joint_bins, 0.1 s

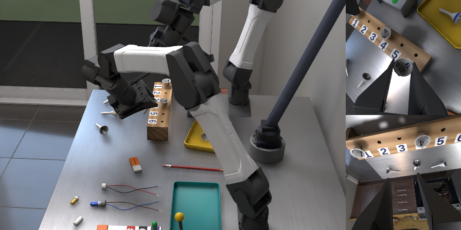R joints 27 -19 115 58 104 23, 299 -207 151, 49 -3 -87, 0 100 -4, 44. L joints 36 38 67 69 49 58, 328 -62 129, -31 -58 -76, -42 80 -44, 29. Camera 211 1195 851, 4 -85 -52, -100 -5 1

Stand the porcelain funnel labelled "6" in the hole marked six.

128 128 128 128 128 128 148 128 127 137 124 120 148 87
